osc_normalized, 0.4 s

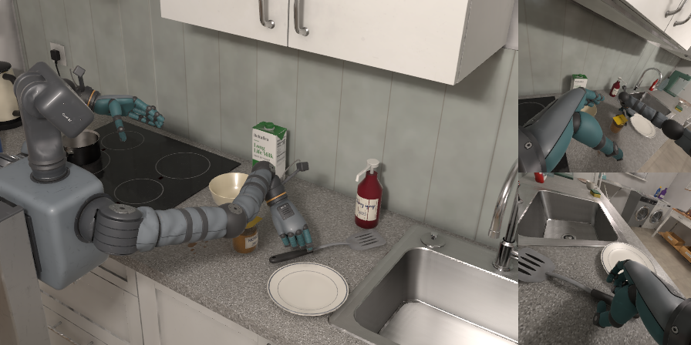R 560 -327 35, 27 -19 -94, -56 -83 1, 25, tips 16 19 107, 16 75 108, 6 43 74, -10 40 66, -21 39 60. L 395 77 326, -10 -83 -54, -97 19 -11, 96, tips 15 12 123, 21 -106 124, 4 -106 125, -13 -107 122, -28 -104 102. Camera -633 -1029 1042, 71 50 -50, 58 -81 1

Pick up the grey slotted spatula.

[0.056, -0.042, -0.162, -0.006, -0.023, -0.028, 0.63, 0.007, 0.025, 0.000, 0.007, -0.047, 0.001, 0.000, 0.000, 0.000, 0.000, 0.000, 0.000, 0.000, 0.000, 0.000, 0.000, -0.002, 0.000, 0.000, 0.000, 0.000, -1.00, 0.000, 0.000, 0.000, 0.000, 0.000, 0.000, 0.000, 0.000, 0.000, 0.000, 0.000, 0.000, 0.000, 0.000, 0.000]
